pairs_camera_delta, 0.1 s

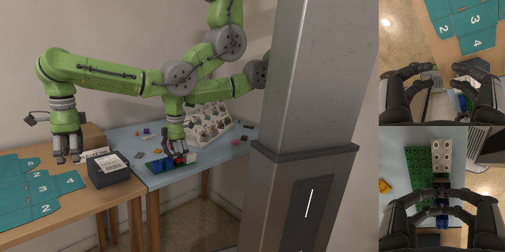R -61 124 897, -3 93 37, 58 32 -75, 17, tips 19 -16 130, 18 17 130, -18 7 127, -18 -7 127. L -331 93 632, -3 94 34, -32 -33 89, 32, tips 18 24 131, 18 -24 130, -18 -24 130, -18 24 131. Base. Camera 467, 3 -94 -34

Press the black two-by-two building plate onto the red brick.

R: position x=-1 y=+0 z=+0 rotation rx=-0.1 ry=+0.0 rz=+0.1 grip=+2 thumb thumb_x=+0 thumb_y=-1 thumb_z=+0 index index_x=+0 index_y=+2 index_z=+0 middle middle_x=+0 middle_y=+2 middle_z=+0 ring ring_x=+0 ring_y=-1 ring_z=+0 | L: position x=-1 y=+0 z=+0 grip=+1 thumb thumb_x=+0 thumb_y=+0 thumb_z=+0 index index_x=+0 index_y=+0 index_z=+0 middle middle_x=+0 middle_y=+0 middle_z=+0 ring ring_x=+0 ring_y=+0 ring_z=+0 | base forward=+0 left=+0 turn_left=+0.0
